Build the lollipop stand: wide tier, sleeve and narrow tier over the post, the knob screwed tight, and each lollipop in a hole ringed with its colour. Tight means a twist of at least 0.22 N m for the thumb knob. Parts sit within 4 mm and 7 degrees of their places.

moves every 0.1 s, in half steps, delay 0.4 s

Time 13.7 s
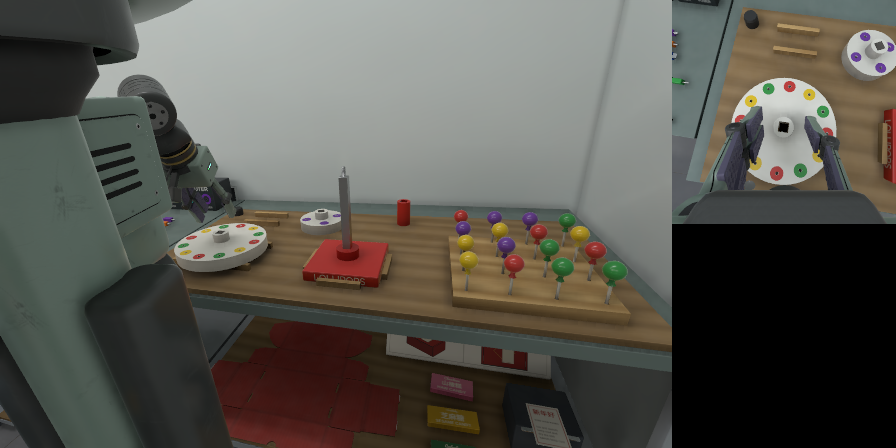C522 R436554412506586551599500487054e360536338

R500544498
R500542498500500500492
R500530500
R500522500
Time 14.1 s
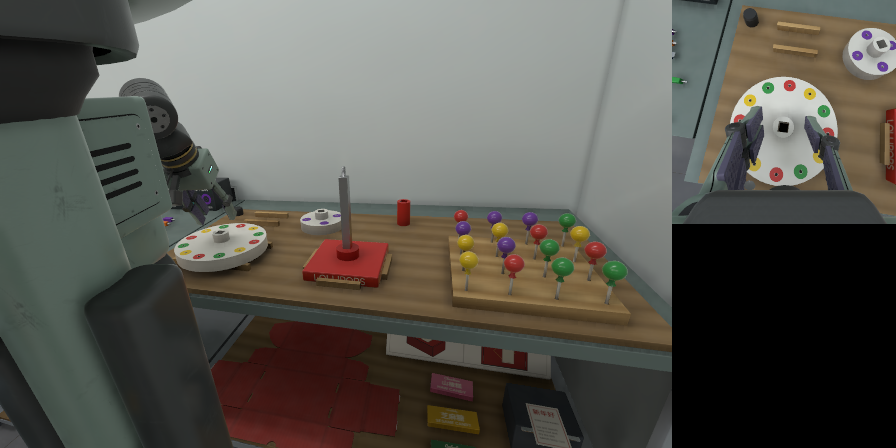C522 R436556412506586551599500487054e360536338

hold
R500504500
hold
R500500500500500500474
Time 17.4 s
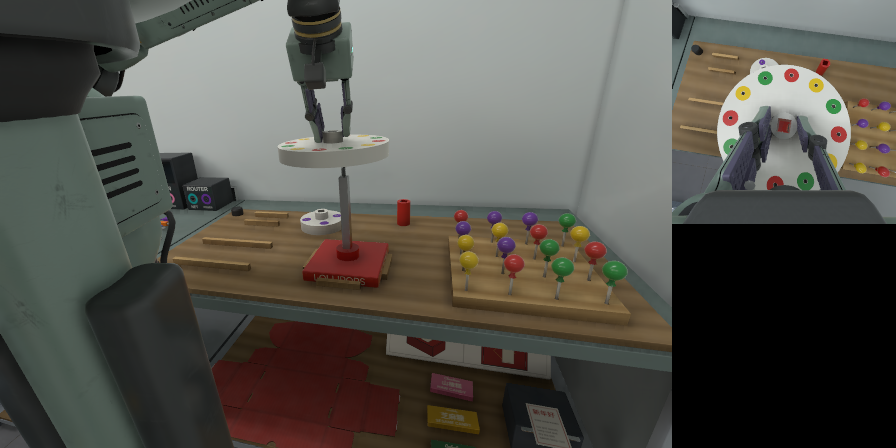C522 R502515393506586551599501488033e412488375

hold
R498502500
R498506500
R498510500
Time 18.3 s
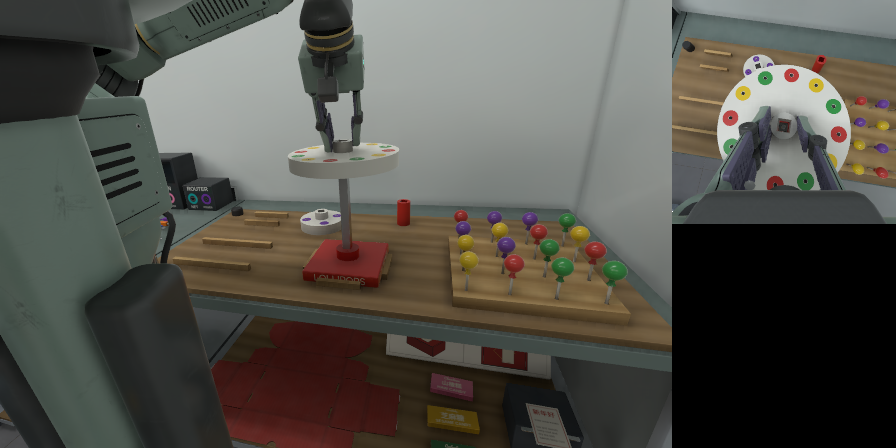C522 R504519393506586551599500487033e415491379

R500510500
R500510500
R500510500
R500510500
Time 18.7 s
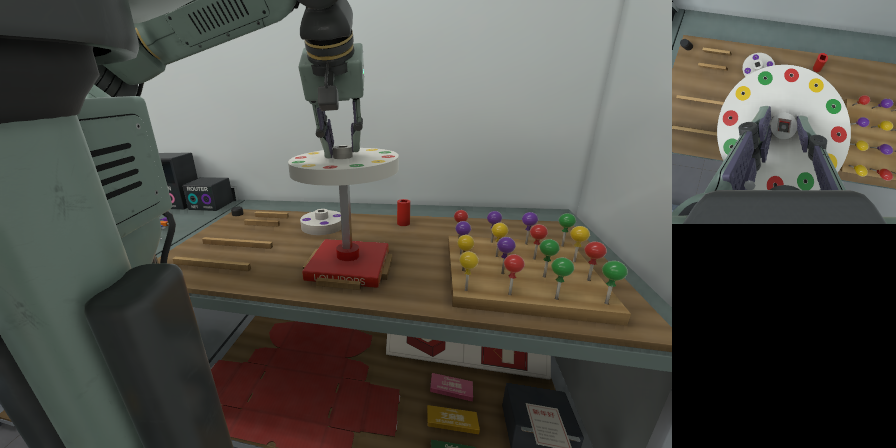C522 R504521393506586551599500487033e414492379

R500510500
R500508498
hold
hold
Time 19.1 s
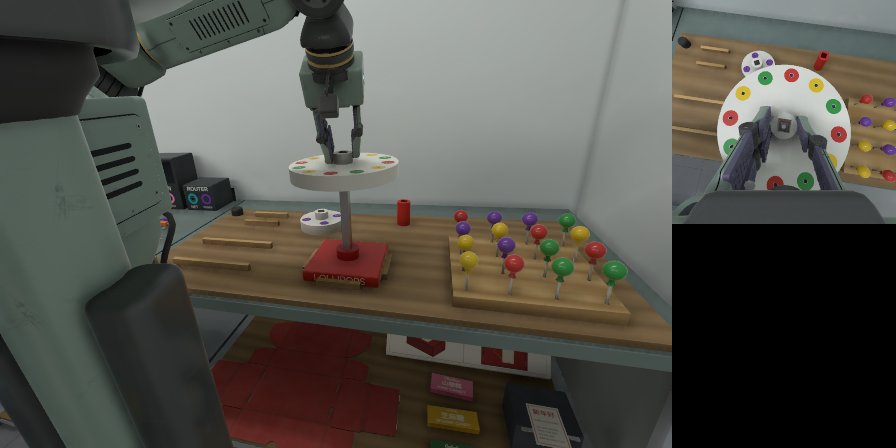C522 R504524393506586551599500487033e414493380

hold
R500516500
R500534500
R500550500
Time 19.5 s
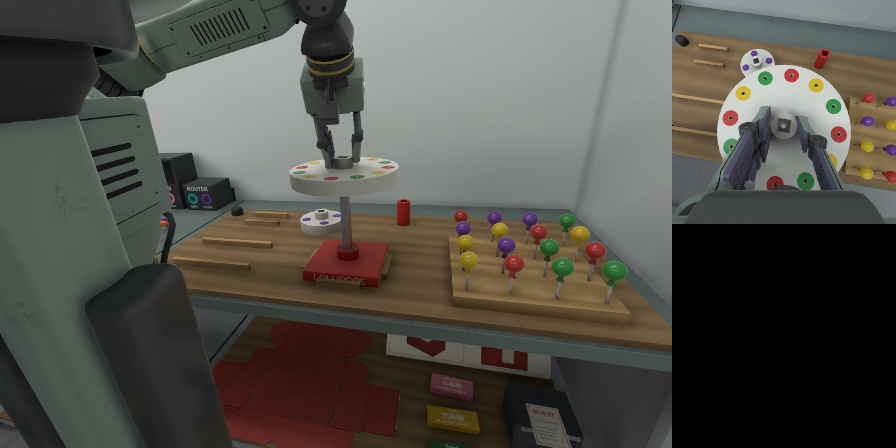C522 R504525393506586551599500487033e414493380

R500560500
R500566500
R498570500e501544528
R498572500e507558538
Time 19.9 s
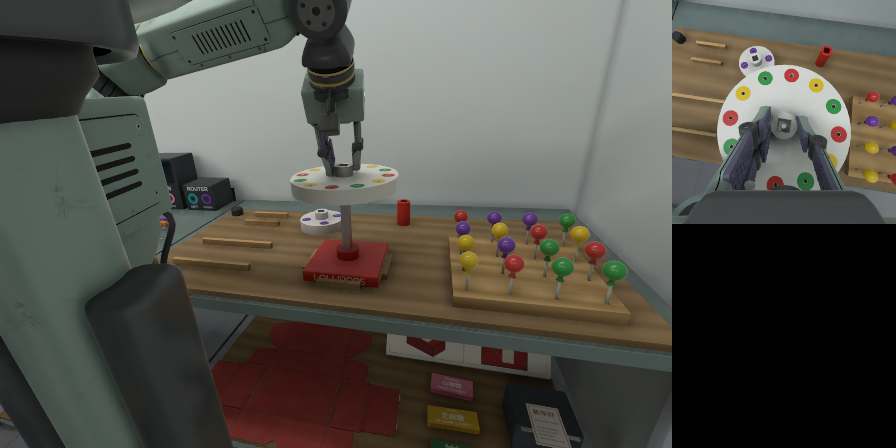C522 R504530393506586551599500487033e413494381

R500570500e507550530
R500562498e505530516
R500552498e502520510
R500536498
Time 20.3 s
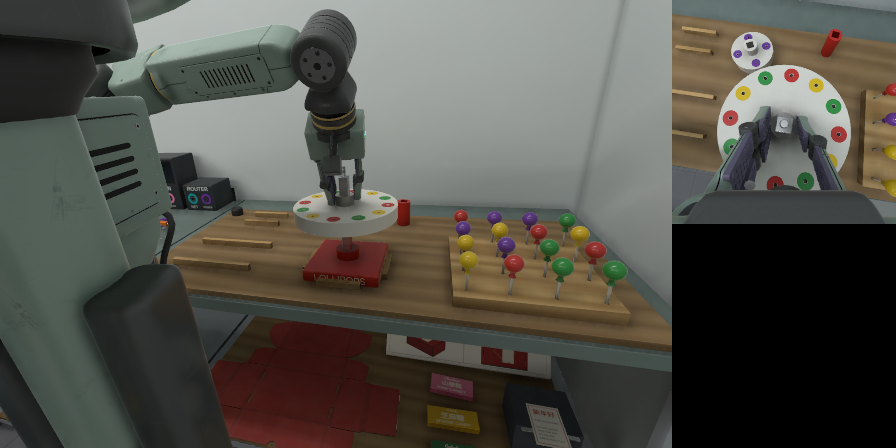C522 R504544393506586551599500487033e413499384

R500524500
hold
R500502500
hold
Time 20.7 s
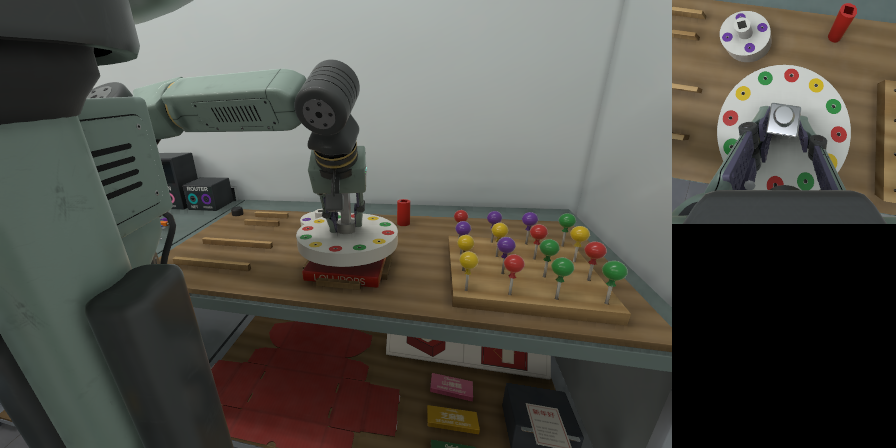C522 R504557393506586551599500488033e414507389

hold
R500500500
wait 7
R500500500500500500513
hold
hold
hold
hold
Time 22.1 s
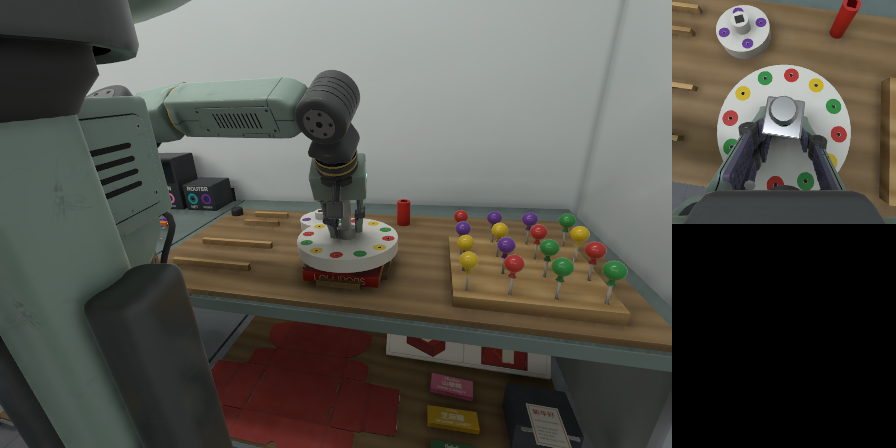C522 R504558393506586551599500487033e414508389

hold
R500498496
R497490482
R495476472
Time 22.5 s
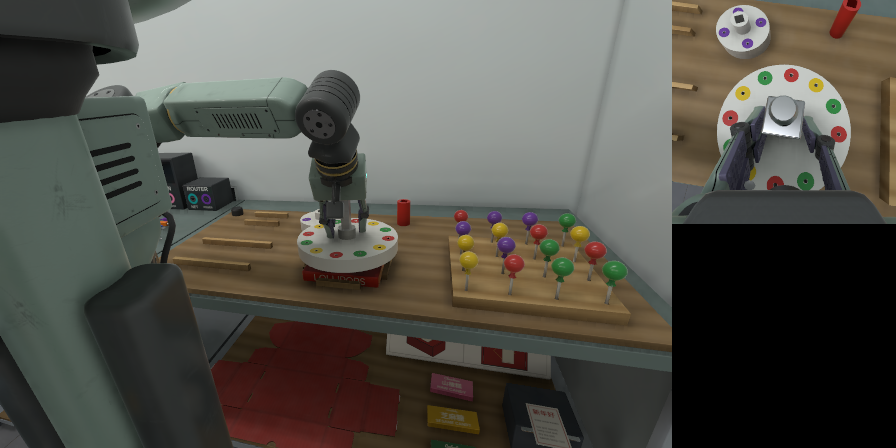C522 R504558393506586551599500487046e414508389

R493456482494500502500
R496446508488500502508
R506450550482500503500
R517464581480500503500
R530478597476500503500
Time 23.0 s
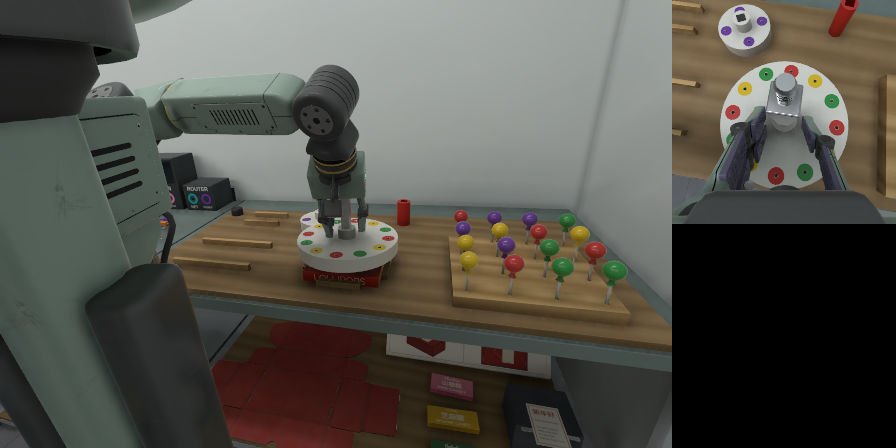C522 R503556390506586551599500487046e414507388

R544490598476500501500
R556500592476500501500
R565510588478500503500
R569516581478500503500
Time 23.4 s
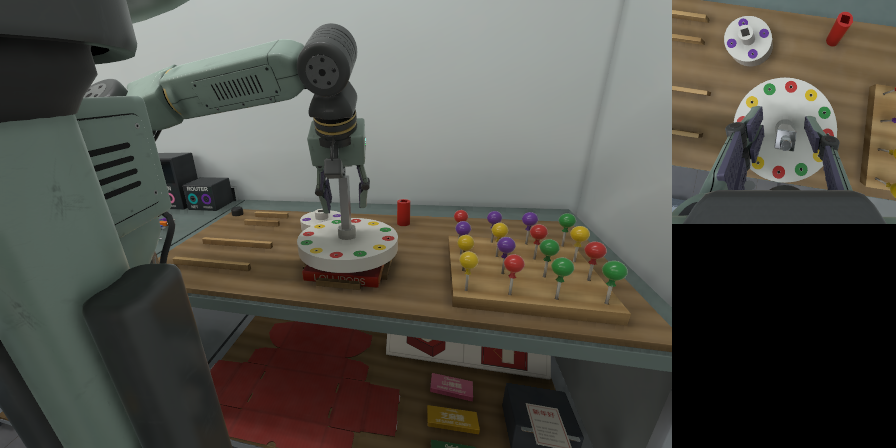C522 R504546398505591541599501487054e414507388

R573522579480500503500
R577524577480500501500
R579524577482500501500
R575526573484500501500
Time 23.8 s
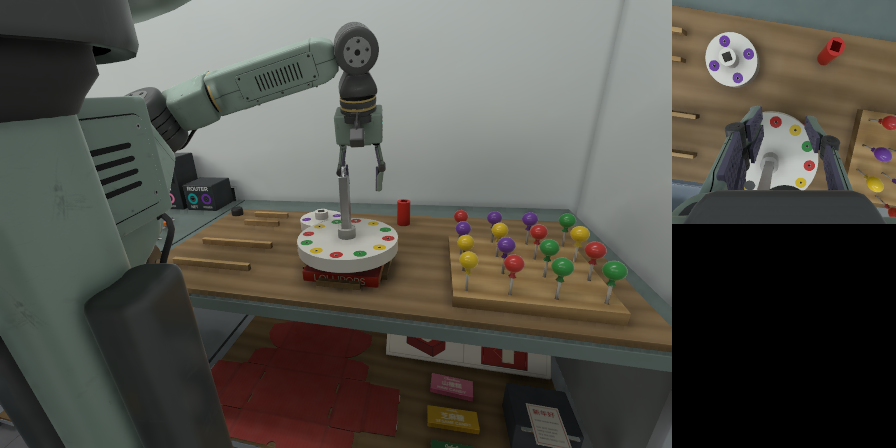C522 R515546416503597524599500487054e426510394

R566528563486500501500
R546532544490500500500
R527532525496500500500
R510524512
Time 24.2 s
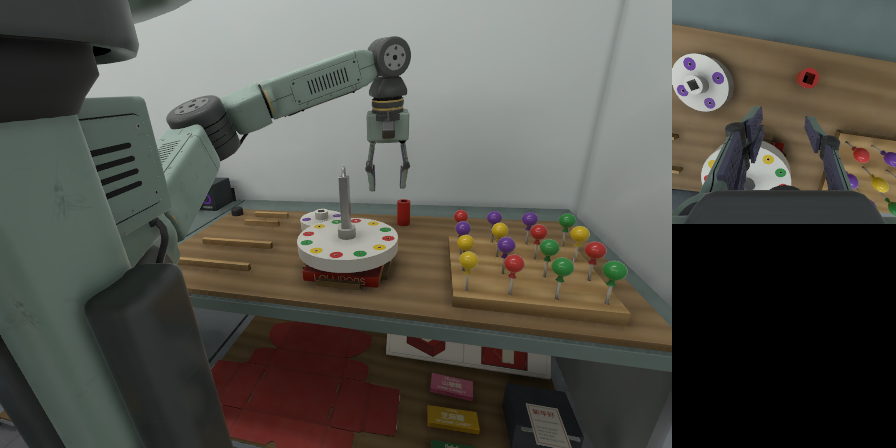C522 R530550432501600508599500487054e448514398

R504512504
hold
R500502500
hold
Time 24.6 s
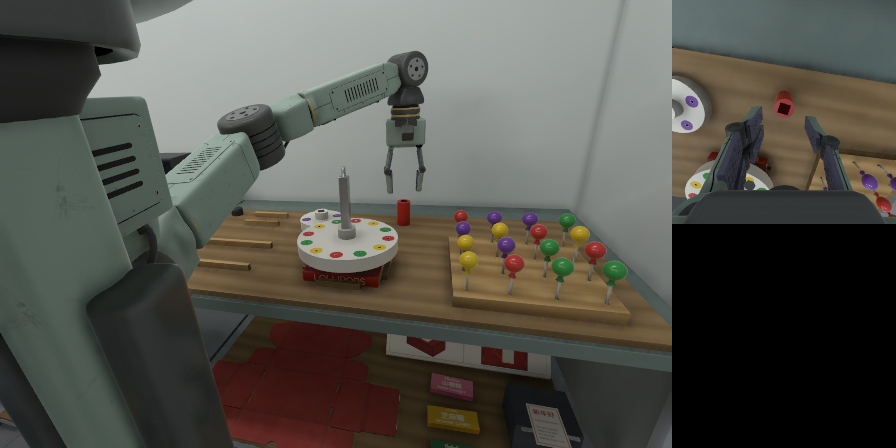C522 R540556442500600499599500487054e466518397

hold
R498516504
R496532506
R496542506
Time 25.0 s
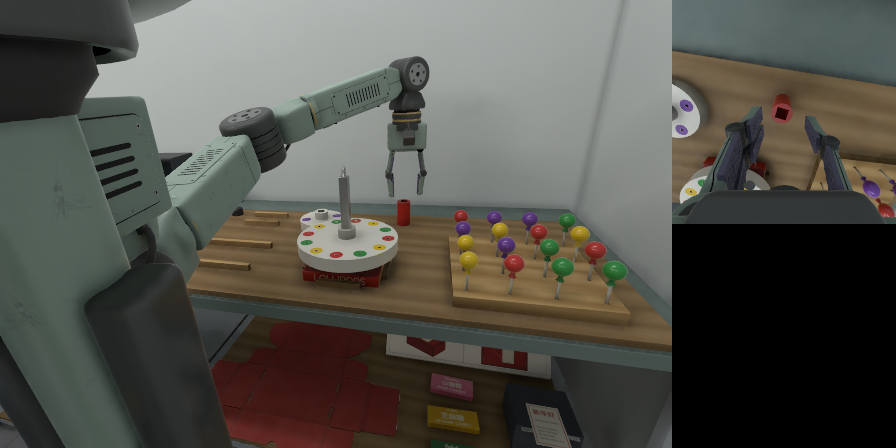C522 R541557442500600500599500487054e466519397

R498540502500500500492
R500530500
R500520500
R500510500
hold
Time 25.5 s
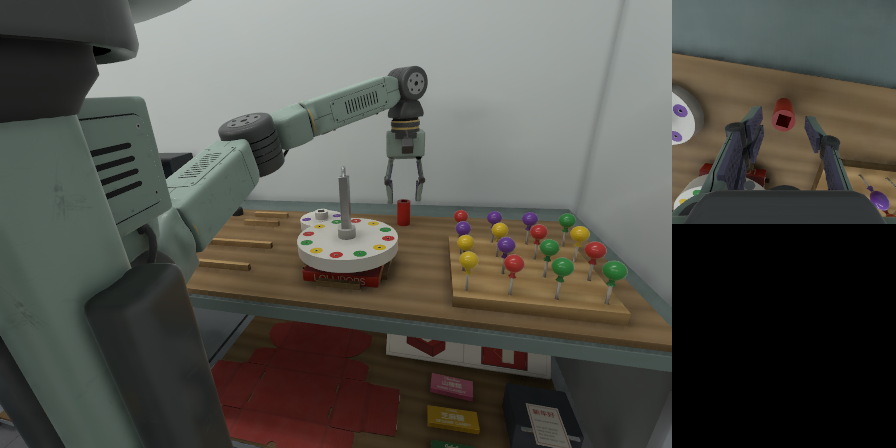C522 R540563443500600500599500487054e464522398

R500500500
R500500500500500500474
hold
hold
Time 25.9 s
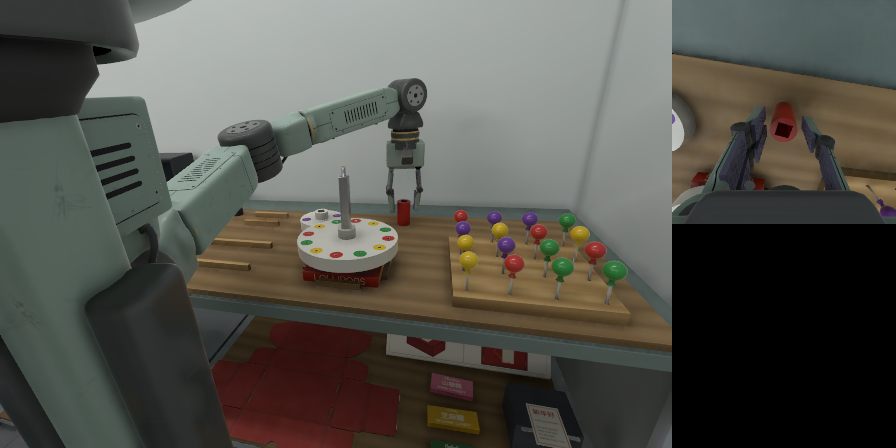C522 R540568443500600500599500487046e463524399

hold
hold
hold
hold
hold
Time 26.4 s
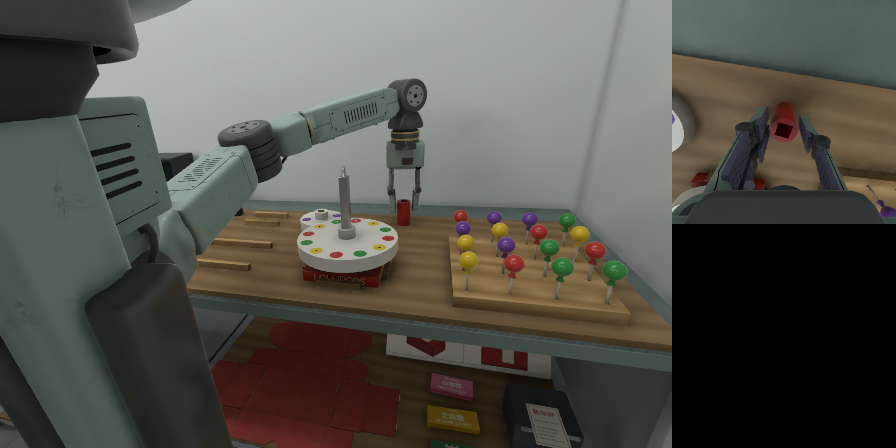C522 R540568443500600500599500487035e463524399

hold
hold
R498476498
R494452492
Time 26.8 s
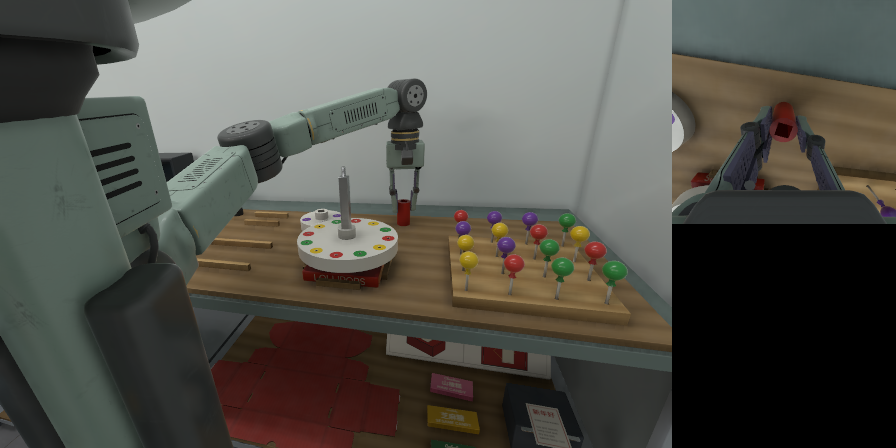C522 R540568443500600500599500487030e463524399

R479432471500498500500
R462424445500494500500
R449420430500492500500e432466499
R445424422498494500500
R447428422496494502500
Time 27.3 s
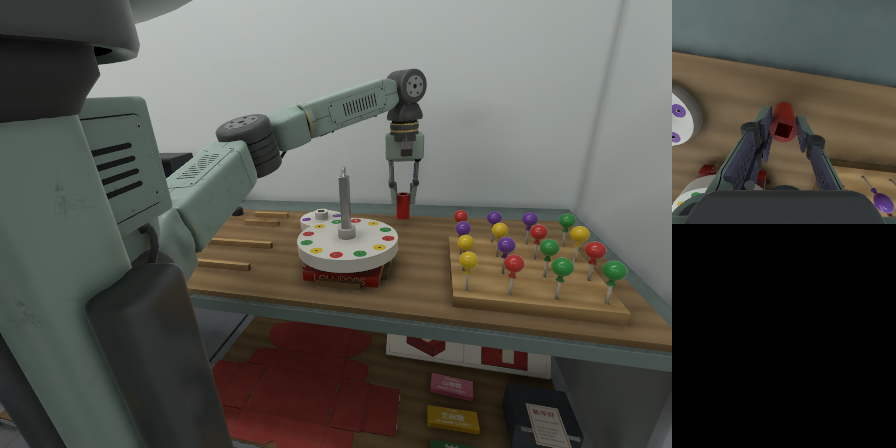C522 R539561442500600500599500487030e463522398

R447428424496494502500
R447426422498492502500
R445426420498492500500
R445428420498492500500
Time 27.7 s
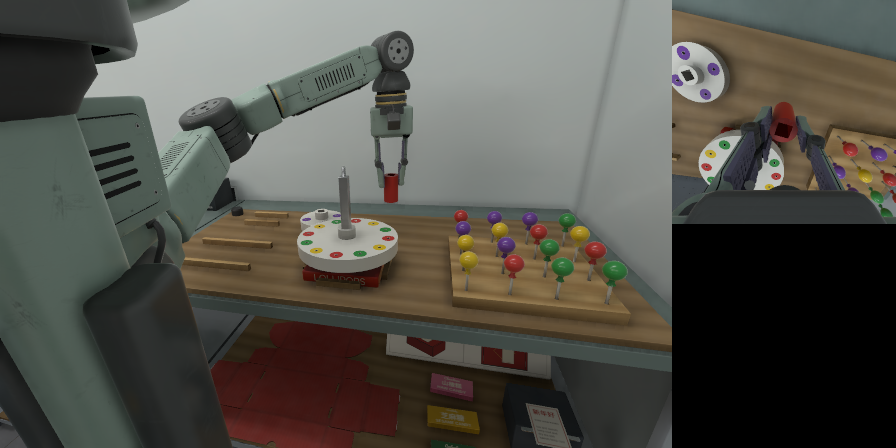C522 R529546428501600501600499492030e450515398

R443428420498492500500
R445428424498494502500
R449434428498494502500e459458468
R460458444498494500500e465468473
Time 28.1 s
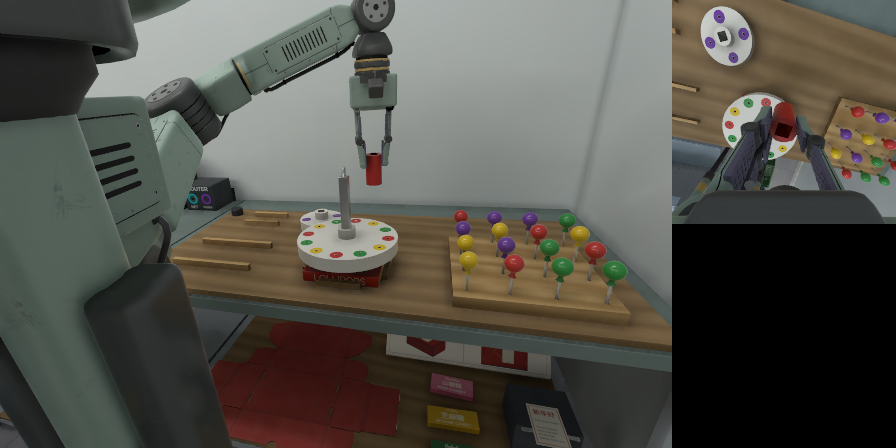C522 R518530412500600501600500497030e438507395

R473486463e471486483
R487504482
R496506494
hold
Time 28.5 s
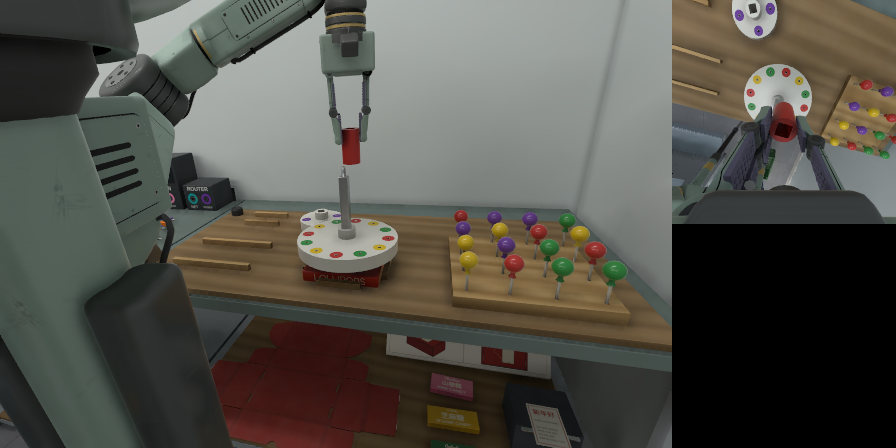C522 R507517397500600501600500502030e428499389

hold
R500502500
R500506500
R500510500
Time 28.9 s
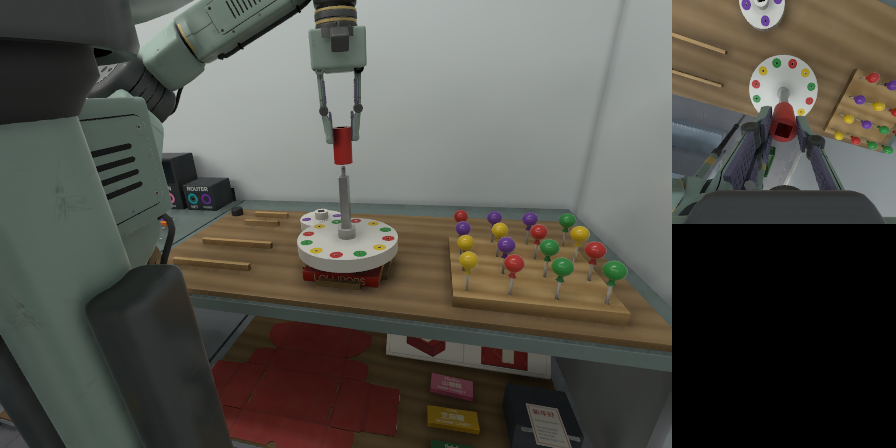C522 R504517394500600500600500503030e424497387

R500512500
R500512500
R500512500
R500512500500500502500
R500510500
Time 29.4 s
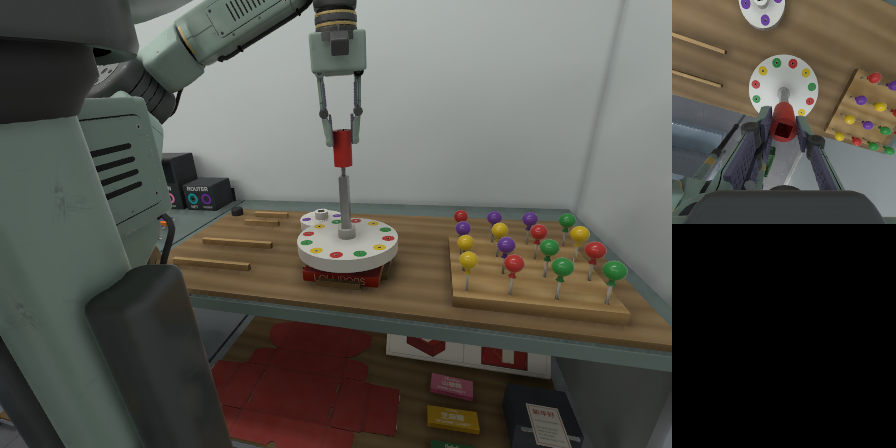C522 R504518394500600500600500503030e424498387

R500510500
R500510500
R500512500
R500512500
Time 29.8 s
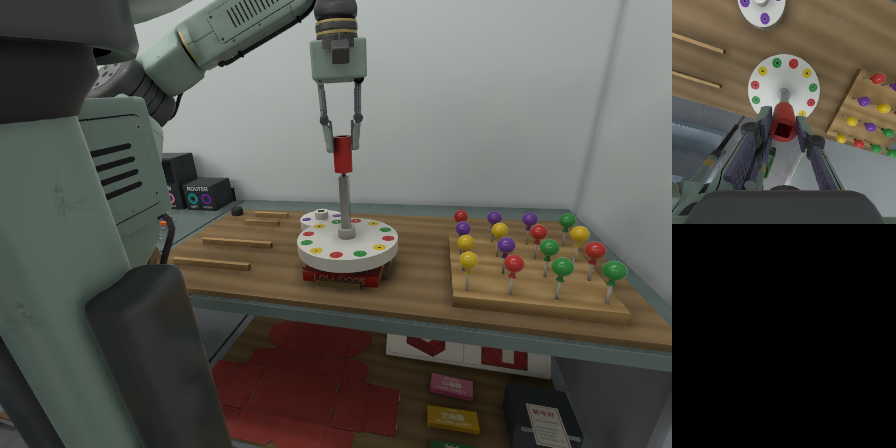C522 R504521394499600500600501503030e423499388

R500512500
R500510500
hold
hold
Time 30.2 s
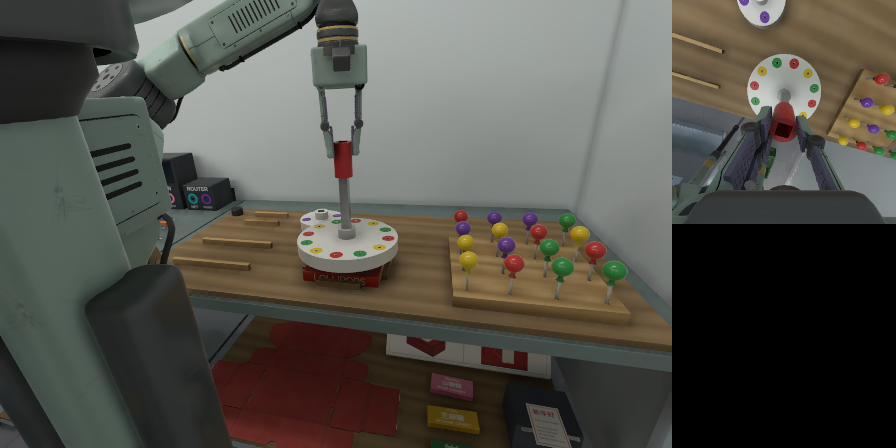C522 R504523394499600500600501503030e423500388

R500504500
R500520500
R500540500
R500560500
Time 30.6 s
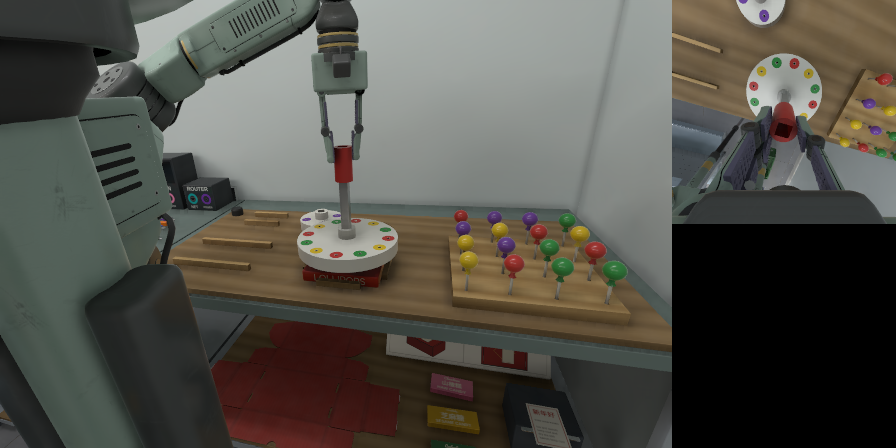C522 R504525394499600500600501503030e422501388

R500572500
R498574500
R500566500
R500550500
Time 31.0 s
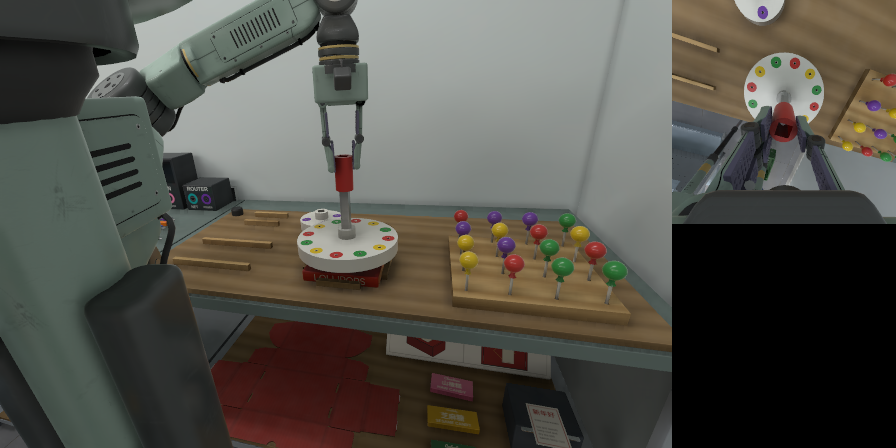C522 R504530394499600500600501503030e422503389

R500532498
R500514500
R500504500
hold
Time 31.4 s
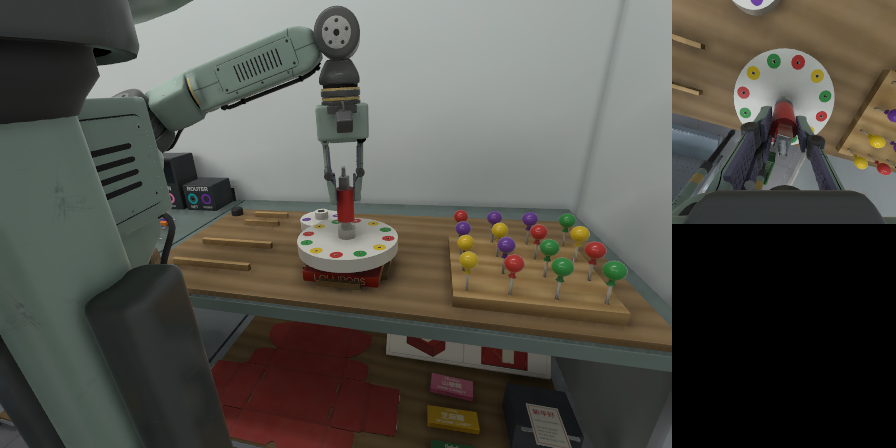C522 R504545394499600500600501503030e419510392

hold
R500500500
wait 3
R500500500500500500516
hold
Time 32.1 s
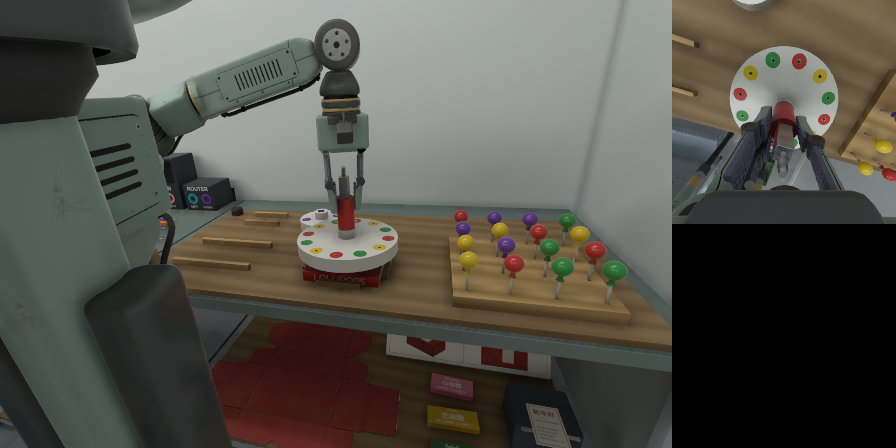C522 R504547394499600500600501503030e418512392

hold
hold
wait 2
R500492500
R500474500
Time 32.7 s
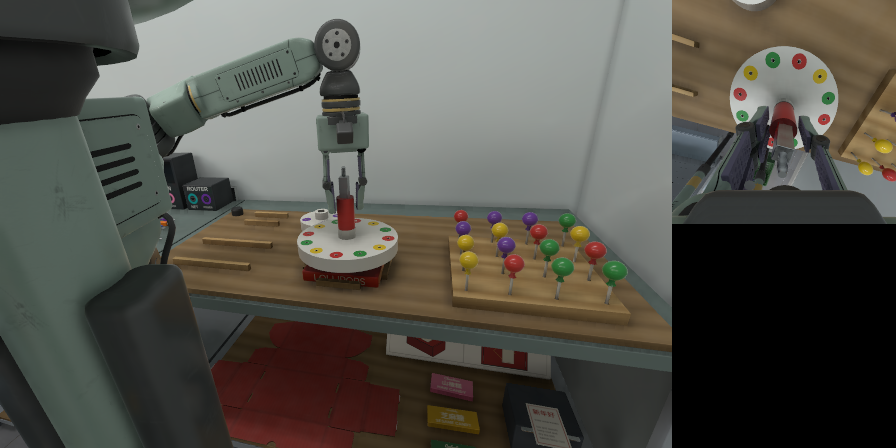C522 R504547394499600500600501503042e418512392

R500450502
R500420504
R495424518500502500500
R484470553500506500500
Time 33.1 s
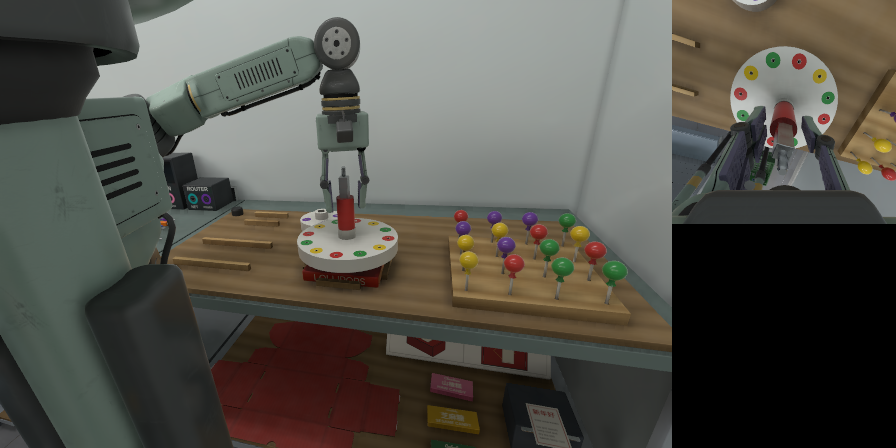C522 R504546394499600500600501503046e418512392

R475522585500508500508e484518503
R470546601500508500500e476512497
R470546601500508500500e480514499
R468546601502508500500e488526506
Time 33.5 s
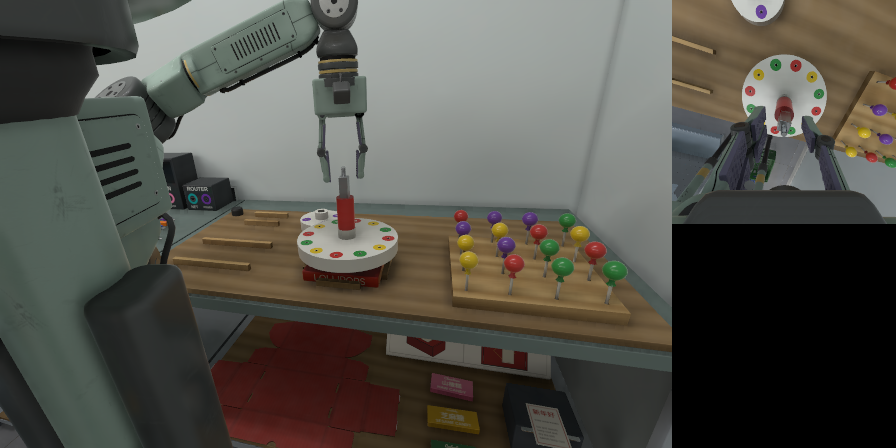C522 R503532396500600500600500502046e420506390

R472550599502510500500e496534512
R472554599502510500500e500524510
R472552597500508500500e502508504
R472552595502506500500e508506506
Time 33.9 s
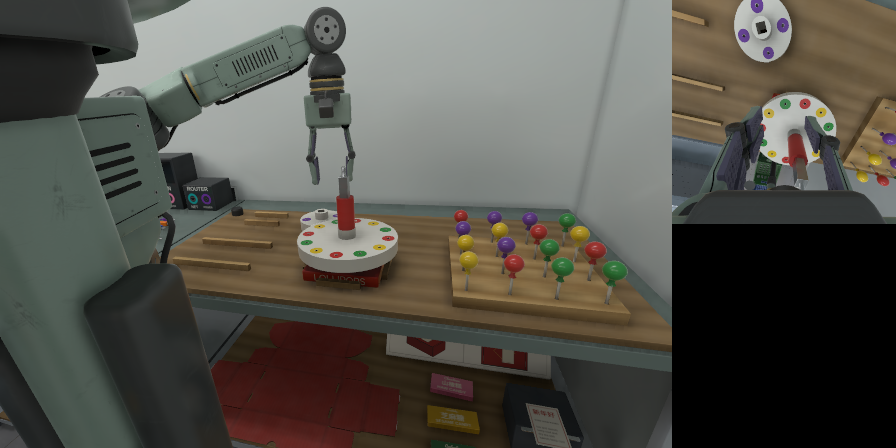C522 R498540416500600499600500496054e417509391

R475548583502506500500e510518510
R484546557
R493538528
R498524508
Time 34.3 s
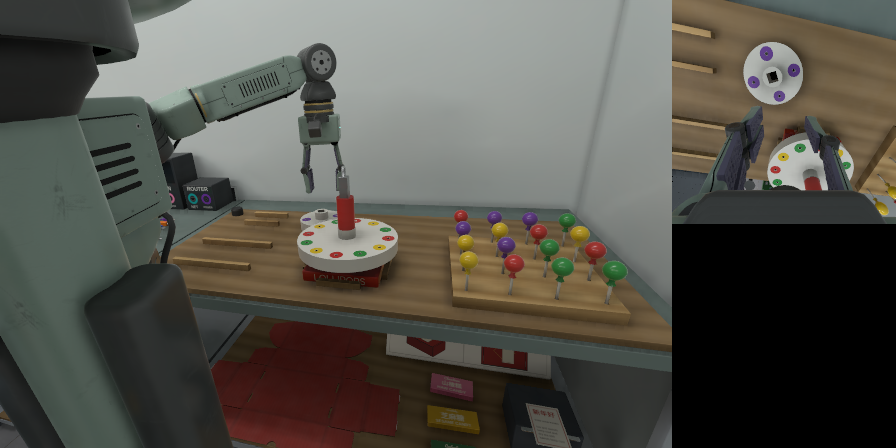C522 R492551436500600499600500490054e417514393

R498512502
hold
hold
hold
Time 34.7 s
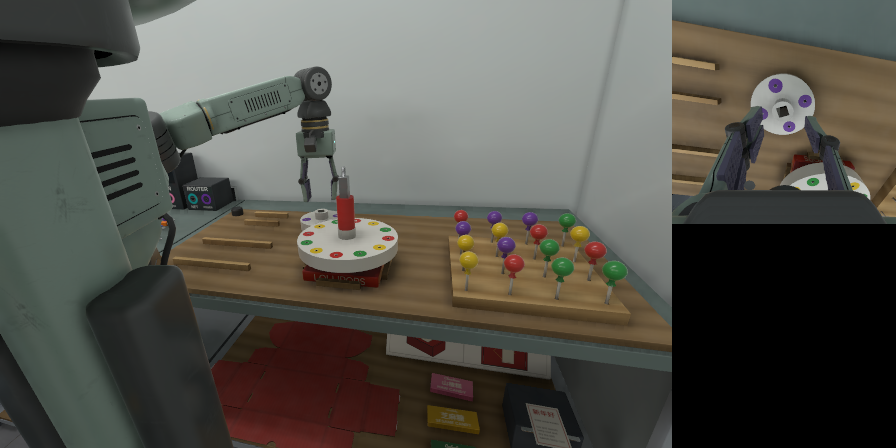C522 R489559446500600499599500488054e419518394

R500514500
R500532502502502500500
R498542502
R498540500500500500492
R500530500
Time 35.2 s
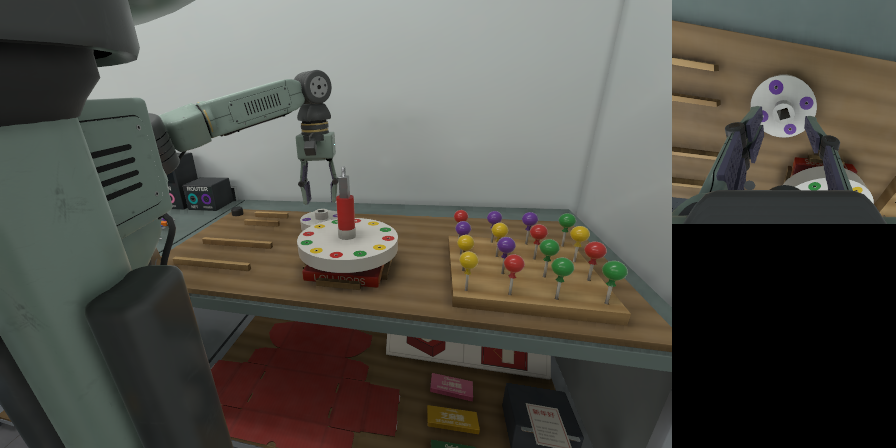C522 R489560447500600500599500488054e418519395

R500522500
hold
R500504500
hold
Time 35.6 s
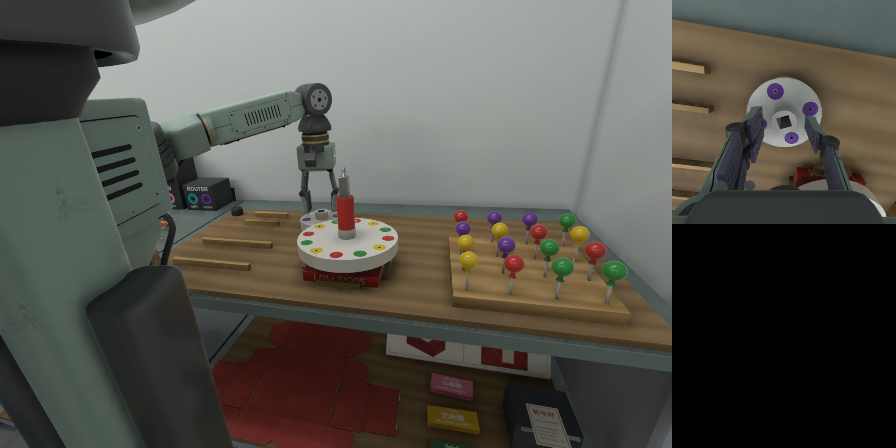C522 R489567447500600500599500487054e417522395

R500500500500500500474
hold
hold
hold
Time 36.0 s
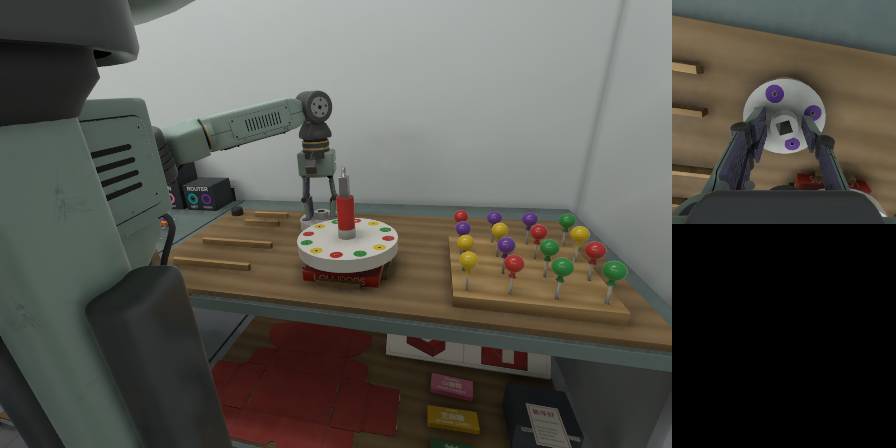C522 R489570447500600500599500488046e416523395

hold
hold
hold
hold
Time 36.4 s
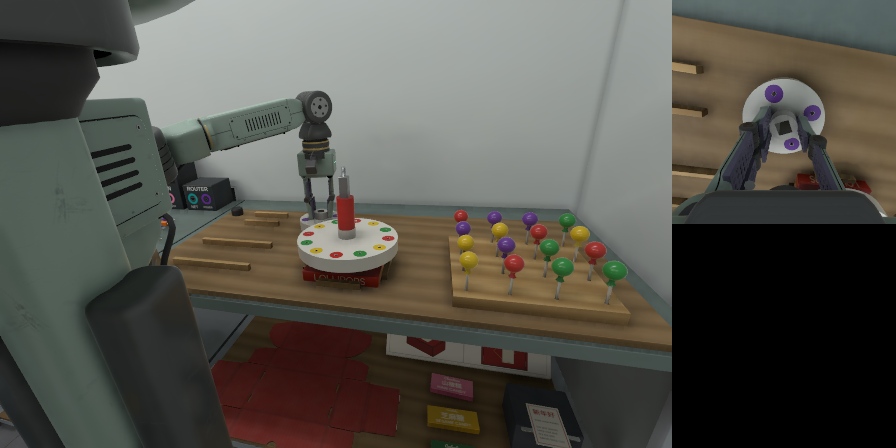C522 R489570447500600500599500488033e416523395

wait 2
R502478498500502500500
R502452492
R507424472500508500500
R510410452500514500500
R516408435500518500500
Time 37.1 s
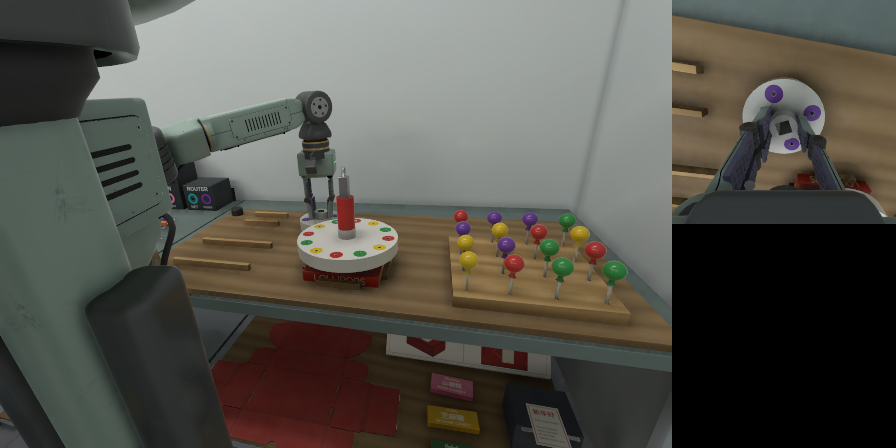C522 R489570447500600500599500488032e416523395

R519410427500518500500
R519412425498520500500
R517410423498522500500
R519410423498522500500
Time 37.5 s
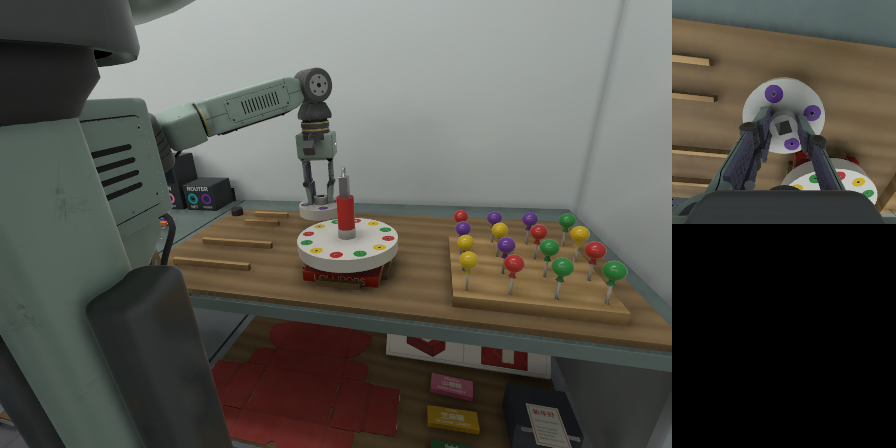C522 R490557442500600501598500482032e416517393

R521412421500522500500
R523420419500522502500
R525428415500522502500
R533442409498520500500
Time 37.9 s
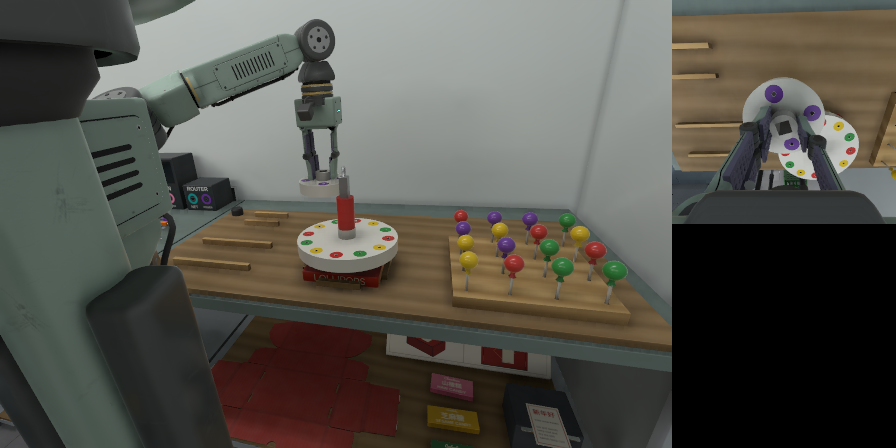C522 R494538426500600501595500468032e416508390

R536460407498518500500
R529492429498514500500
R520514455
R509518482
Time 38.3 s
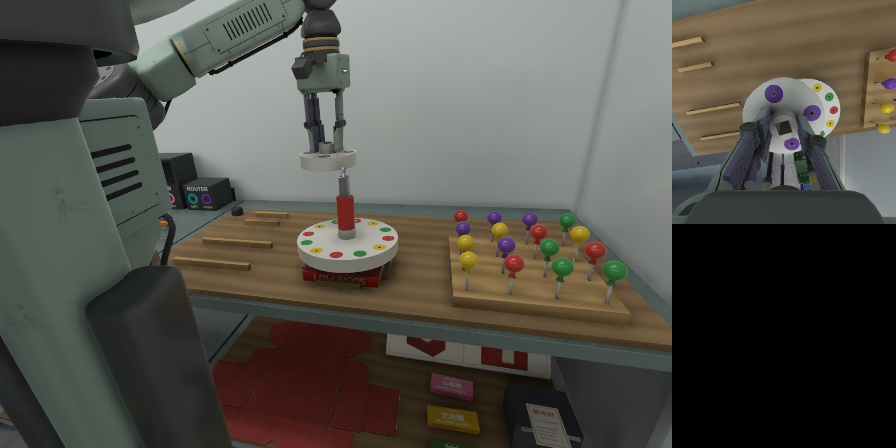C522 R498522410500600501589501454032e419499386

R504510494
R500504500500502500500
hold
R500500502500500500500
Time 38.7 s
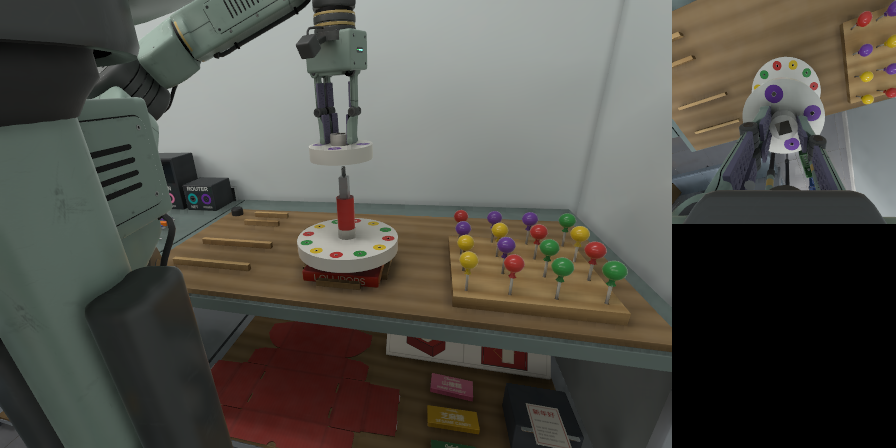C522 R504518394500600501584501445032e423496386

hold
hold
R500504500
R500508500e494498498
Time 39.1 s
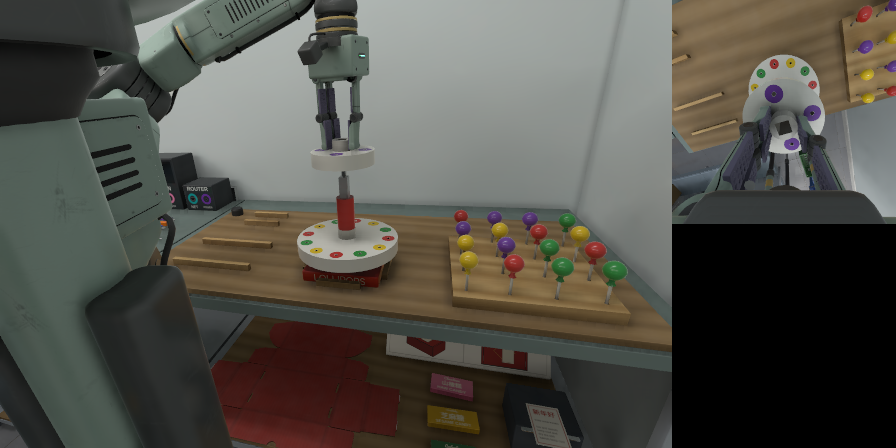C522 R504520394500600501583501445032e423497386

R500512500498500500500
R500512500
R500512500
R500510500
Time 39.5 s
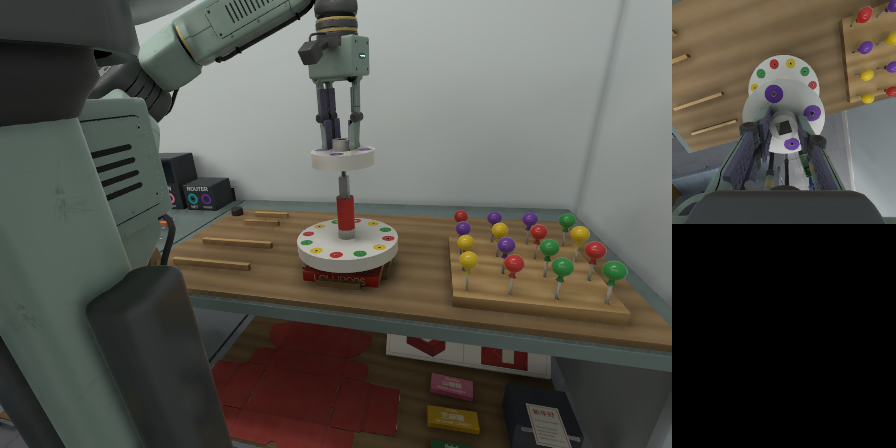C522 R504520394500600501583500445032e423497386

R498510500
R500512500
R500512500
R500512500
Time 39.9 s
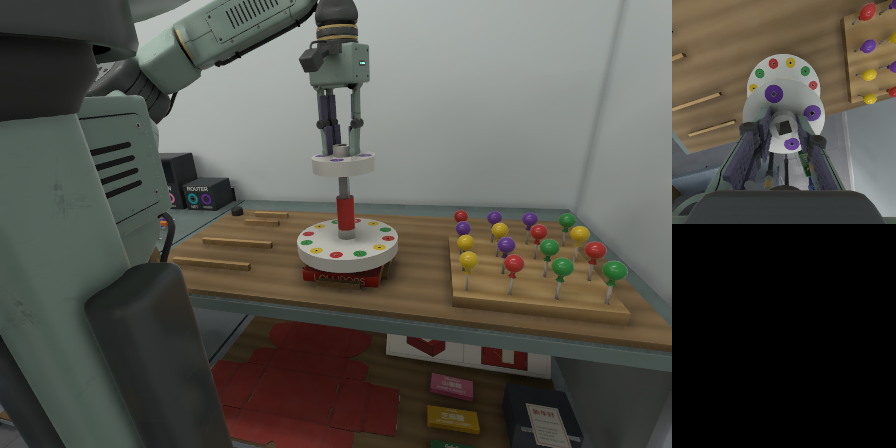C522 R504522394500600500583500445032e422498386

R500510500
R500510500
R500508500
hold
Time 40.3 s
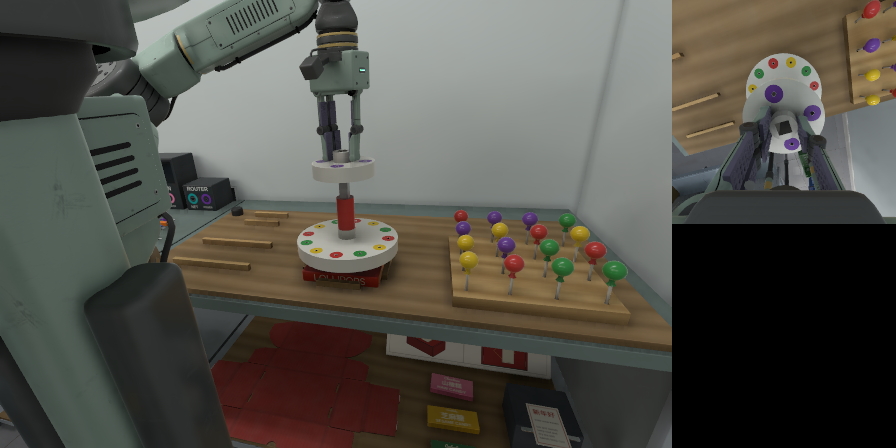C522 R504525394500600500583500445032e421499387

hold
hold
R500510500
R500524500
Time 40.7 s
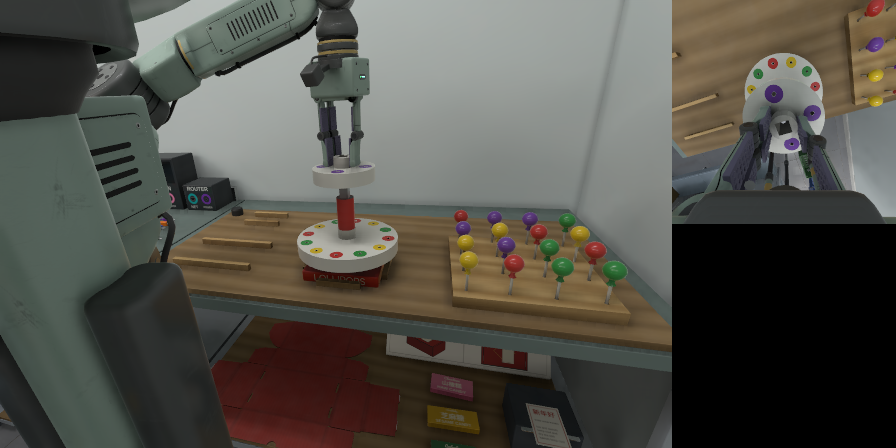C522 R504527394500600500583500445032e421500387

R500532500
R500530500
R500524500
R500516500
R500508500
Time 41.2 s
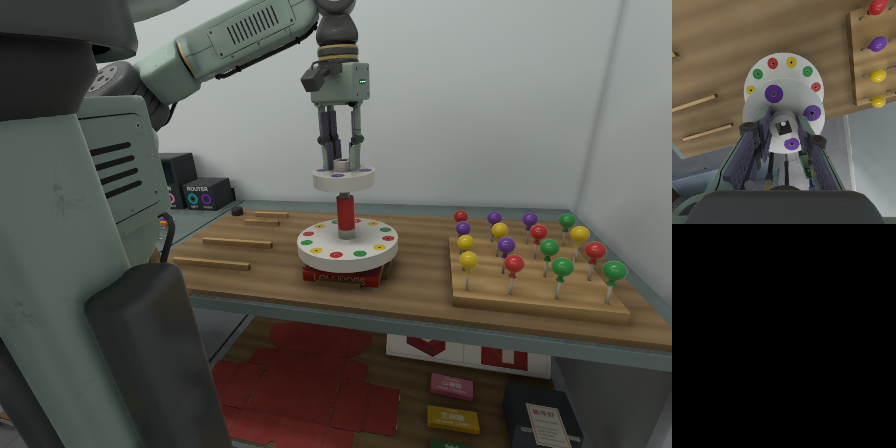C522 R504529394500600500583500445032e420501388

hold
hold
R500502500500500500514
hold
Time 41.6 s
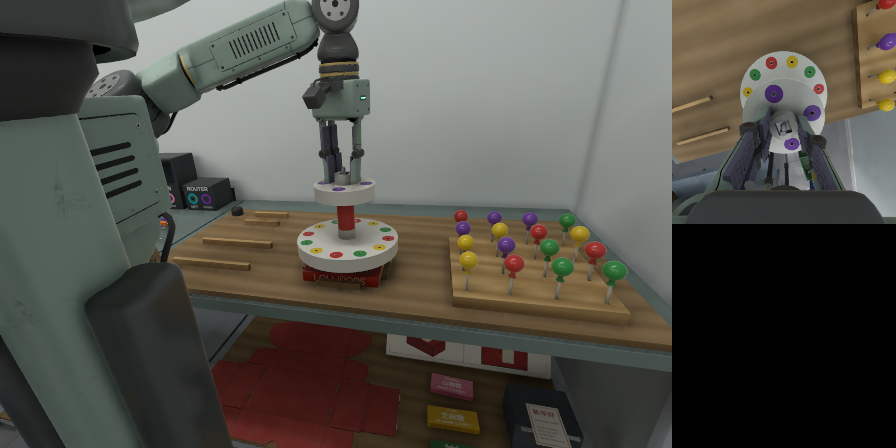C522 R504535394500600500583500445032e419504389

hold
hold
hold
hold
